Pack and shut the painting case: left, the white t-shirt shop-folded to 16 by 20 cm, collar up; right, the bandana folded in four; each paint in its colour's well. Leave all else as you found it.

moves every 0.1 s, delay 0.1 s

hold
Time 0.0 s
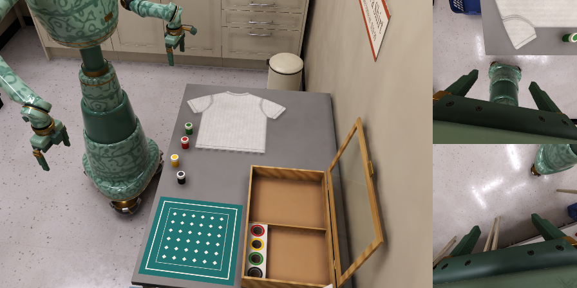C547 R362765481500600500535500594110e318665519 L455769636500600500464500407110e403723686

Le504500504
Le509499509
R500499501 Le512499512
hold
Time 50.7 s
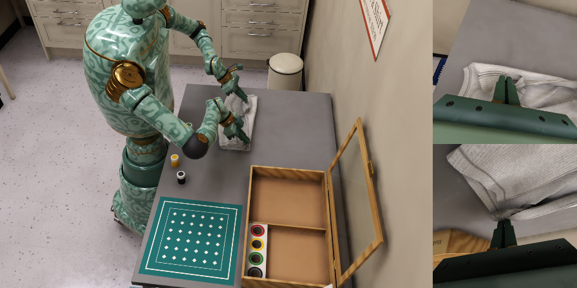C547 R533813547564576488518500598003e481755484 L532808607568572485479500402003e475763685

R495506500499499494500 L489515502499497493500
R497504500499499496500 L493510501499498495500
R498502500 L496505500
hold
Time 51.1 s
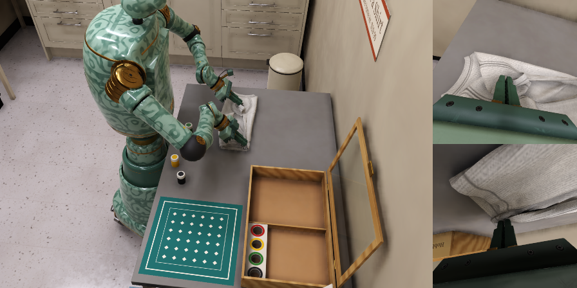C547 R531816547572568487517500599003e478758484 L528814608575565486482500402003e469767685

hold
L500500500
Le503498500
R498500500 L499499500
R496499499 L497499501500500500510
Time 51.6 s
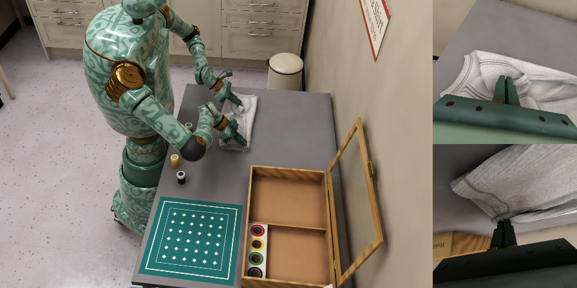C547 R531816547572568487517500599003e478758484 L527815608575565486483499402003e469767685

R494499499 L495499501500500500506
R493499499500500500510 L495498501
R493499499500500500506 L494498501
R495499499 L492498501
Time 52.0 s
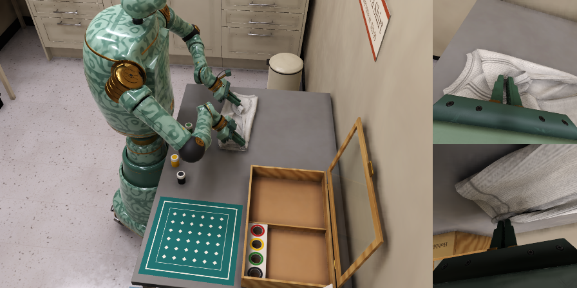C547 R529816546572568487517500599003e477759484 L526814608575565486482499402008e468767685

R494499499500500501500 L489497502
R492498499501500503506 L487497503500500500506
R490497499501500506500 L486497503500500502500
R489496498501500508508e502495496 L485496502501500504505
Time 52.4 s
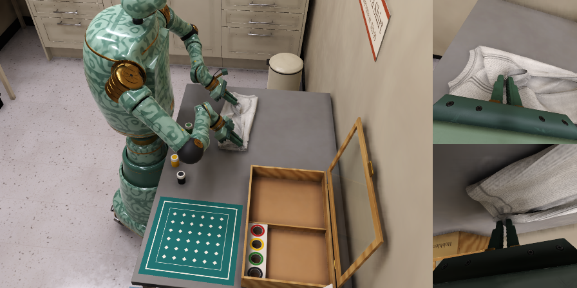C547 R526815546571570488517500599012e476759482 L521813609575565486482499402015e466767687

R488493498501501510500e503492495 L484493501501500507500
R488489498501500512506 L484490501501500510506
R489486497502500514500 L486487501502500513500
R489483494502500516504 L488484500502499515504e512497497
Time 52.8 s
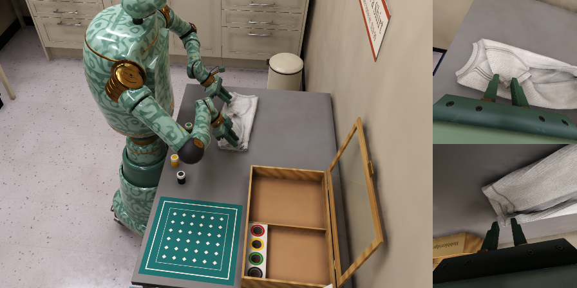C547 R521812545560580489517501599026e477756480 L515810610568572487482499402026e465766688

R490481489502500516500 L490481498502499516500
R492480483502500516504 L493480496502500516504
R494481482502501515500 L496481495502500515500
R496484483501501513500 L498484495502500513500
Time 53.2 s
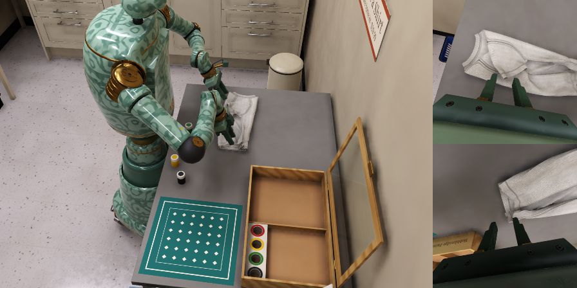C547 R517805540539592492516502599034e478749474 L510803609550586490483498401034e471765686

R498490488500500509500 L500490496501500509500
hold
L500499500
hold
